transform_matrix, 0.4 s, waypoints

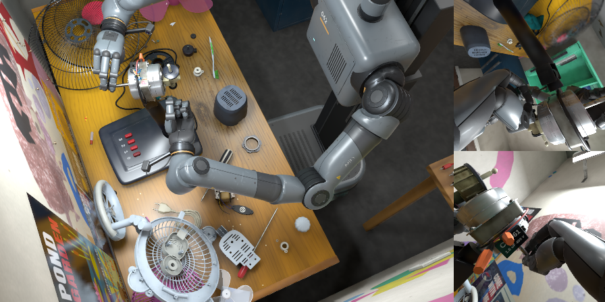R 729 -41 397, 40 71 -58, 15 57 81, 1, tips 17 39 123, 24 56 124, 6 56 124, -14 43 56. L 593 12 362, -6 -80 59, 35 54 77, 0, tips 17 -39 107, 24 -50 109, 6 -45 65, -13 -42 58. Base. Camera 675 587 1384, -16 -35 -93, -94 33 4
right matrix: -0.905 0.154 0.396 0.729 0.409 0.569 0.714 -0.041 -0.115 0.808 -0.578 0.397; gripper: 0.001; thumb: 0.017 0.039 0.123; index: 0.024 0.056 0.124; middle: 0.006 0.056 0.124; ring: -0.014 0.043 0.056
left matrix: 0.936 0.347 -0.058 0.593 -0.250 0.542 -0.802 0.012 -0.247 0.766 0.594 0.362; gripper: 0.000; thumb: 0.017 -0.039 0.107; index: 0.024 -0.050 0.109; middle: 0.006 -0.045 0.065; ring: -0.013 -0.042 0.058
base: 0.000 0.000 0.000

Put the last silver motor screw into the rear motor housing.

right matrix: -0.905 0.159 0.395 0.728 0.411 0.569 0.712 -0.041 -0.112 0.807 -0.580 0.397; gripper: 0.000; thumb: 0.021 0.068 0.108; index: 0.023 0.041 0.118; middle: 0.006 0.044 0.118; ring: -0.013 0.043 0.056
left matrix: 0.934 0.353 -0.052 0.595 -0.250 0.543 -0.801 0.009 -0.255 0.762 0.596 0.367; thumb: 0.017 -0.041 0.106; index: 0.024 -0.047 0.107
